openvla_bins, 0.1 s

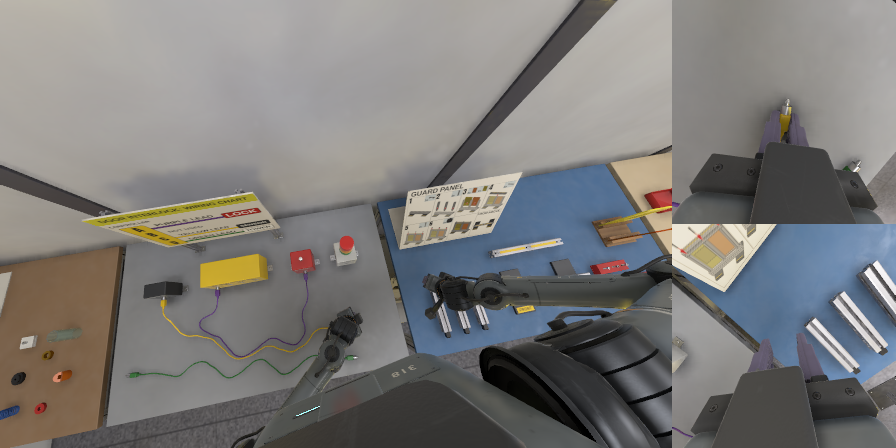R 342 210 800, 9 11 99, 91 39 -13, 36. L 66 367 875, 20 21 96, 43 86 -28, 14. Base. Camera 1761, 0 -31 -95

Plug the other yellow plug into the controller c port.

121 134 127 128 130 135 98 125 125 120 128 126 122 0 128 128 128
